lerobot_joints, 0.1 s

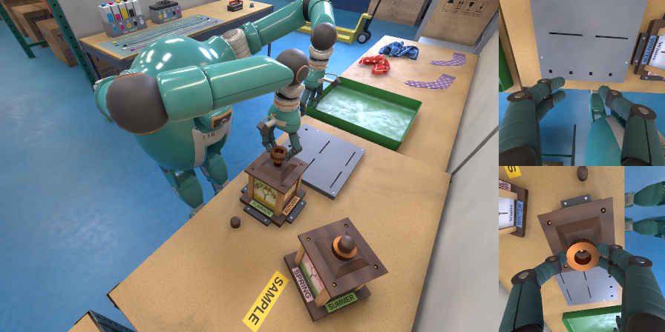R joints 121 47 -85 97 -66 86 83, 431 -37 200, 0 0 -100, -99 16 0, 39, tips 0 -28 145, 12 28 146, -12 29 147. L joints 111 85 -82 123 -69 87 -28, 373 242 176, 0 -1 -100, 1 -100 1, 49, tips 0 34 145, 12 -33 146, -12 -33 147. Torso joints 470. Base. Camera 658 -465 647, -42 54 -73, 79 62 1
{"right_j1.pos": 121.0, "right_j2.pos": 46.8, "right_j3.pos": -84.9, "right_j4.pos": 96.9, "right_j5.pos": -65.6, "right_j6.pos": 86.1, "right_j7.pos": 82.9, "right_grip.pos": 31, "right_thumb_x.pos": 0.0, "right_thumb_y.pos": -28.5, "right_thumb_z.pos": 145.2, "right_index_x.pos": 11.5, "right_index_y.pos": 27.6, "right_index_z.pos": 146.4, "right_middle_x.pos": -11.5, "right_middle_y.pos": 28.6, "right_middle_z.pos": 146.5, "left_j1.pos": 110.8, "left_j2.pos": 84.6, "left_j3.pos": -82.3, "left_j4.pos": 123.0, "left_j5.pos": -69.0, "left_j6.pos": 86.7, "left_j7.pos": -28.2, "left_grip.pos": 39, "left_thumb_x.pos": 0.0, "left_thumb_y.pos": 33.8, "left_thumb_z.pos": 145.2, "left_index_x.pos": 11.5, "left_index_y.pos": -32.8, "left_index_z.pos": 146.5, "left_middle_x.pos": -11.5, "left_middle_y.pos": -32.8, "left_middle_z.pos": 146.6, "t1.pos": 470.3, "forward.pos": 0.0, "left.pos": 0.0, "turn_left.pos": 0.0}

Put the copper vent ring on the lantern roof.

{"right_j1.pos": 120.6, "right_j2.pos": 46.7, "right_j3.pos": -85.1, "right_j4.pos": 97.2, "right_j5.pos": -66.0, "right_j6.pos": 85.7, "right_j7.pos": 83.1, "right_grip.pos": 19, "right_thumb_x.pos": 0.0, "right_thumb_y.pos": -15.1, "right_thumb_z.pos": 141.2, "right_index_x.pos": 11.5, "right_index_y.pos": 17.6, "right_index_z.pos": 143.9, "right_middle_x.pos": -11.5, "right_middle_y.pos": 16.8, "right_middle_z.pos": 143.6, "left_j1.pos": 110.8, "left_j2.pos": 84.6, "left_j3.pos": -82.3, "left_j4.pos": 123.0, "left_j5.pos": -69.0, "left_j6.pos": 86.7, "left_j7.pos": -28.2, "left_grip.pos": 39, "left_thumb_x.pos": 0.0, "left_thumb_y.pos": 33.2, "left_thumb_z.pos": 145.1, "left_index_x.pos": 11.5, "left_index_y.pos": -32.6, "left_index_z.pos": 146.4, "left_middle_x.pos": -11.5, "left_middle_y.pos": -33.1, "left_middle_z.pos": 146.5, "t1.pos": 470.3, "forward.pos": 0.0, "left.pos": 0.0, "turn_left.pos": 0.0}
